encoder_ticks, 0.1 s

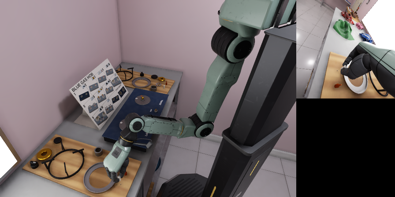R joints -72 1 112 22 -80 -32, 134 477 71, -2 3 -100, -29 96 4, 0, tips 19 43 149, 22 69 150, 8 53 78, -14 49 70. Torso joints 687. Base. Camera -322 630 865, 66 -44 -61, -54 -84 1
1223,2062,3322,2293,1136,1686,0,19,43,149,22,69,150,8,53,78,-14,49,70,687,0,0,2048

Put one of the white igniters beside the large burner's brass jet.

1239,2063,3351,2256,1119,1755,0,21,56,145,24,58,146,8,54,75,-14,50,68,687,0,0,2048
